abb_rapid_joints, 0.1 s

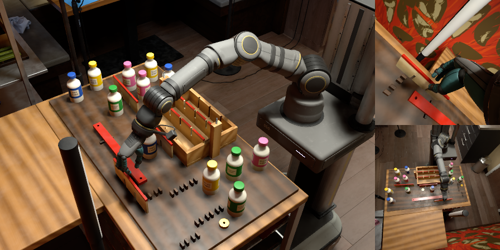R joints -144 -60 -127 59 -52 42 11, 683 -85 113, 0 -1 -100, 100 0 0, 16, tips 13 25 105, 20 54 106, 6 54 106. Torso joints 523. Base. Camera 996 613 977, -43 -59 -68, -81 58 0
MoveAbsJ [-144.1,-60.0,-127.4,58.9,-51.8,42.5,11.4], vmax, fine, tool0;
g_MoveTo 16.3;
Set_thumb [12.6,25.2,104.8];
Set_index [20.0,53.9,105.9];
Set_middle [5.6,54.2,105.5];
Set_torso [523.1];
Set_base [0.0,0.0,0.0];

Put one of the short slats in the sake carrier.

MoveAbsJ [-146.9,-66.1,-124.5,52.1,-57.2,44.2,11.7], vmax, fine, tool0;
g_MoveTo 16.5;
Set_thumb [12.6,24.3,104.8];
Set_index [20.5,54.3,105.9];
Set_middle [5.6,53.8,105.5];
Set_base [0.0,-0.2,0.0];
